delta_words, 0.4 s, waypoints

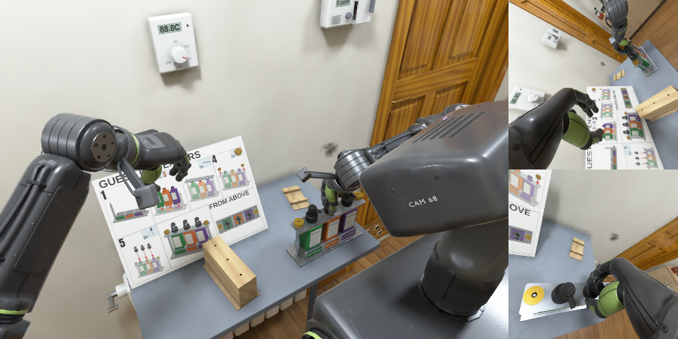R 180 579 633, 0 100 -1, 4 1 100, 23, tips 12 28 123, 24 65 124, 6 68 125, -10 43 56, -22 42 51. L -182 356 477, -21 90 38, -68 14 -72, 31, tips 15 -24 124, 24 -70 125, 6 -70 125, -10 -40 66, -21 -39 60. Base. Camera 1625, -2 58 82, 100 4 0

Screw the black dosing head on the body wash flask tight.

R down 3 cw 10 close 16t511528489i498488496m499486495r500500500l500500500 L left 1 down 1 open 1t500500500i499500500m500500500r500500500l500499499 B500500500
